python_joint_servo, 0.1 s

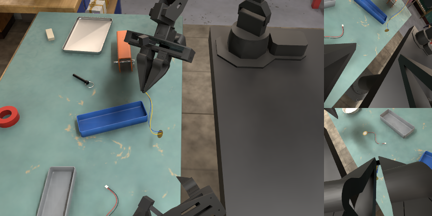R joints 50 5 97 24 34 149, 365 -40 193, 29 68 -67, 92 -40 -2, 5. L joints 28 -16 133 70 43 111, 315 189 161, 19 -82 -54, -81 -44 38, 66. Camera 305 460 678, 3 -67 -74, -100 -5 0
right.servo_j([0.866, 0.094, 1.690, 0.422, 0.587, 2.594])
right.gripper.move(0.005)
left.servo_j([0.485, -0.276, 2.315, 1.228, 0.743, 1.936])
left.gripper.move(0.066)

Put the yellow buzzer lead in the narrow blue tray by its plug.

right.servo_j([0.813, 0.025, 1.708, 0.378, 0.611, 2.647])
right.gripper.move(0.000)
